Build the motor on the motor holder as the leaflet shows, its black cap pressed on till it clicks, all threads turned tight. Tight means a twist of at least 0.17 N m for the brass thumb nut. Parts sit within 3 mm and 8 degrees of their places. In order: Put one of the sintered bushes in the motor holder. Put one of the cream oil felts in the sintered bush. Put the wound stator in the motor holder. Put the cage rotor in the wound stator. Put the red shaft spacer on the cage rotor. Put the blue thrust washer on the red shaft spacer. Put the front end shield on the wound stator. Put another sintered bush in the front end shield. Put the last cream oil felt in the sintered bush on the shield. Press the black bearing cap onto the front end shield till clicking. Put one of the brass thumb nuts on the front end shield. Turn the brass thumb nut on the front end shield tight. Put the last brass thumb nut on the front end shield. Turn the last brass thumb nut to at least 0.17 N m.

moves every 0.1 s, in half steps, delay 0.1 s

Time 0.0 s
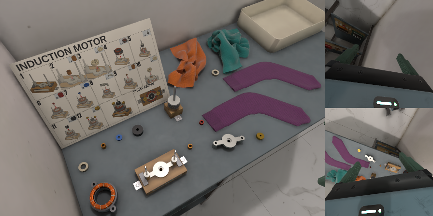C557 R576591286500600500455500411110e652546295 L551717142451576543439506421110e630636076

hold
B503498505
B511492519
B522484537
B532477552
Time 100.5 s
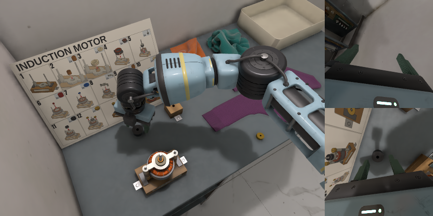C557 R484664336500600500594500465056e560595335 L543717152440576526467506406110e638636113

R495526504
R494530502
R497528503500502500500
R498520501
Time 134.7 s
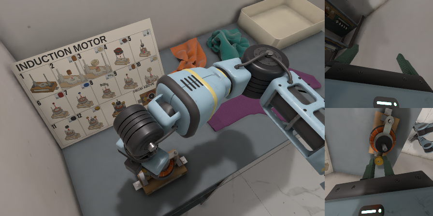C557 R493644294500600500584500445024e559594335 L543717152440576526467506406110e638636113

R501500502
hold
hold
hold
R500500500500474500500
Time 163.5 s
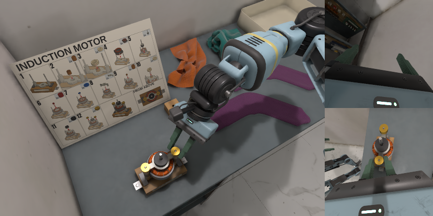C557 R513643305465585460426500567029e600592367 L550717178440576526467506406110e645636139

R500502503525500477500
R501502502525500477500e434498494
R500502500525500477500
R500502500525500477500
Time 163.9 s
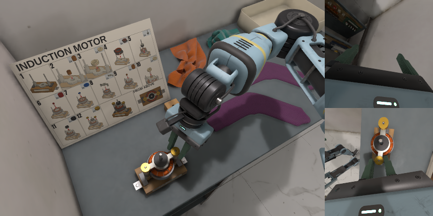C557 R513643305480595477426500567029e587593366 L550717178440576526467506406110e645636139

R501502502525498477500
R501502502526498479500
R500502500525500480500
R500502500514500486500
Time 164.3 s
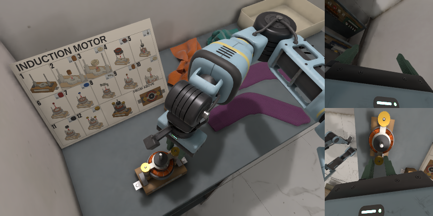C557 R513643306496600496425500566029e572593363 L550717178440576526467506406110e645636139

hold
R501500502500500500500
hold
R500500500500500500492
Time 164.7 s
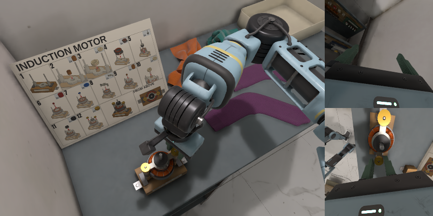C557 R513644306500600500425500566029e567592361 L550717178440576526467506406110e645636139

hold
hold
hold
R500500497500508500496
R500500497500544500500
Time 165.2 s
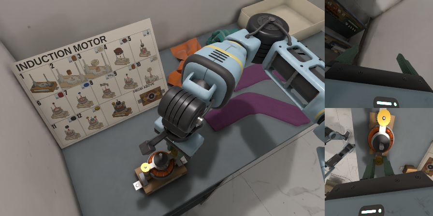C557 R513644306500600500425500566024e567592361 L550717178440576526467506406110e645636139

R500500497500582500500
R499500498500602500500e501496502
R499500498499604498500
R500500500499604498500
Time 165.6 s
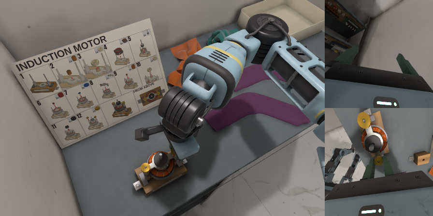C557 R513644306500600500467500594024e567592361 L550717178440576526467506406110e645636139

R500500500500604500500
R500500500500606500500e504496502
R498500501500606500500
R498500501500606500500
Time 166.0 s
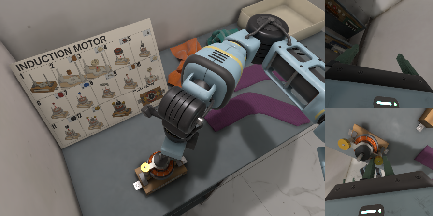C557 R513644305500600500543500590024e567592361 L550717178440576526467506406110e645636139

R500500503500606500500
R500500503500606500500e501496502
R500500503500604500500
R501500504499606498500
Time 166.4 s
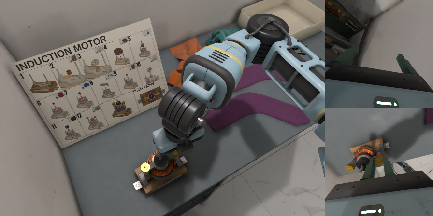C557 R513644305500600500594500534024e567592361 L550717178440576526467506406110e645636139

R503500503499598498500
R503500503500562500500
hold
R503500503502504499500
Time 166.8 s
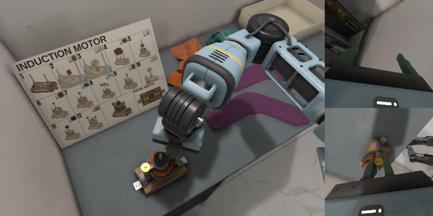C557 R513644305499600499595500469024e567593361 L550717178440576526467506406110e645636139

hold
hold
R500500500500500500500
hold
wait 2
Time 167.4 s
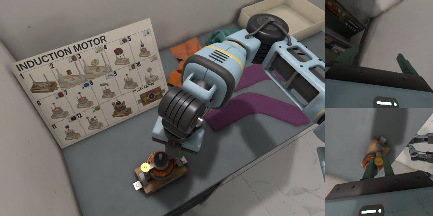C557 R513644305499600500594500467024e567593361 L550717178440576526467506406110e645636139

R501500502500500500510
R501500502500500500505
R500500500500496500500
R500500500502462499500
R501500502502420499500
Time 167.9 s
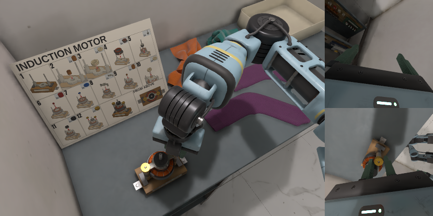C557 R513644305499600499595500468029e567593361 L550717178440576526467506406110e645636139

R503500500500396500500
R503500500500390500500e505498503
R501500502501390502500
R498500501501392502500
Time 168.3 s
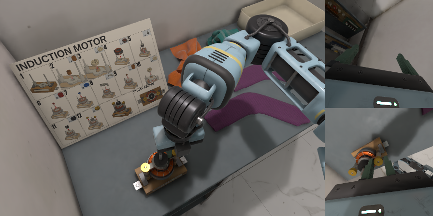C557 R513644305501600500593500536029e567593361 L550717178440576526467506406110e645636139

R500502500500390500500
R500500500500390500500e501496502
R500500500500392500500
R500498500500390503500
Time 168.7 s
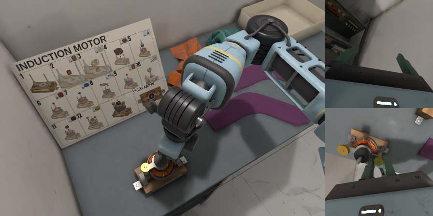C557 R513644305501600500538500592029e567593361 L550717178440576526467506406110e645636139

R500500500498390501500
R500500500500390500500e497496500
R500500500501390502500
R500500500501392502500
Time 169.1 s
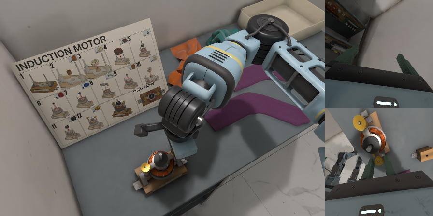C557 R513644306501600500459500591029e567593361 L550717178440576526467506406110e645636139

R500498500501392502500
R500500500500390500500
R500500500500390500500e499496498
R500500500500390500500
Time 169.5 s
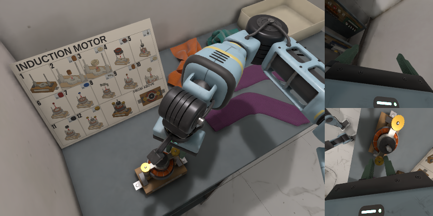C557 R513643305500600500405500532029e567593361 L550717178440576526467506406110e645636139

R500500500500390500500
R500502500500392500500
R500500500501392502500e500496500
R500500500501392502500
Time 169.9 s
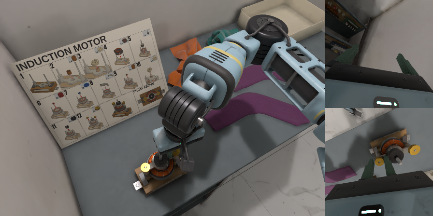C557 R513644305500600500412500453029e567594361 L550717178440576526467506406110e645636139

R500500500500390500500
R500500500500390500500
R500500500500390500500e500496500
R500500500500390500500
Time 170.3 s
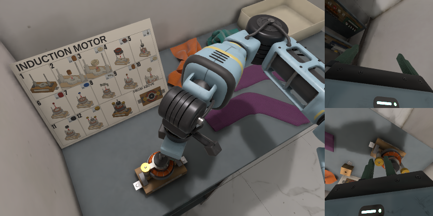C557 R513644305500600500473500404029e567593361 L550717178440576526467506406110e645636139

R500500500500390500500
R500500500501394502500
R500500500501428502500
R500500500500470500500
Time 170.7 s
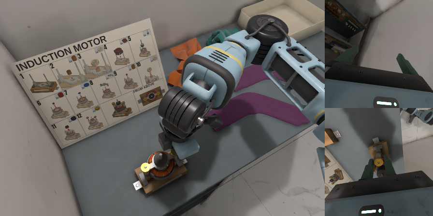C557 R513644305500600500551500414029e567593361 L550717178440576526467506406110e645636139

hold
R500500500500500500492
hold
hold
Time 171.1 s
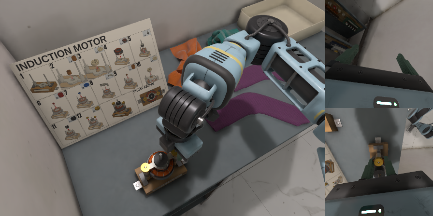C557 R513644305500600500562500422026e567594361 L550717178440576526467506406110e645636139

hold
R502500499500504500500
R502500499500538500495e499492498
R502500499499580498500
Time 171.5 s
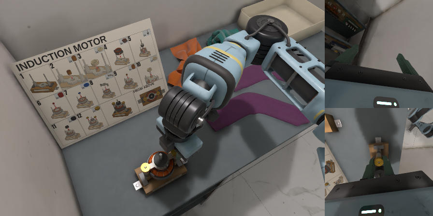C557 R513644306500600500559500419024e567594361 L550717178440576526467506406110e645636139

R500500500499604498500
R500500500499610498500
R500500500500610500500
R500500500500610500500e501496502
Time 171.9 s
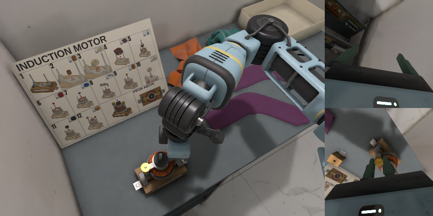C557 R513644305500600500487500401024e567593361 L550717178440576526467506406110e645636139

R500500500499610498500
R500500500499608498500
R501500502500608500500
R501500502500610500500e504496502
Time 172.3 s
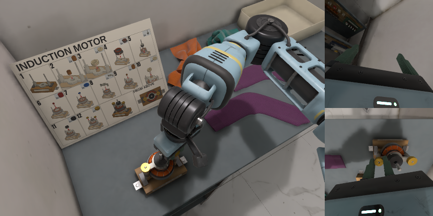C557 R513644305500600500419500441024e567593361 L550717178440576526467506406110e645636139

R501500502500610500500
R501500502500612500500
R501500502499610498500
R501500502499608498500e500496500
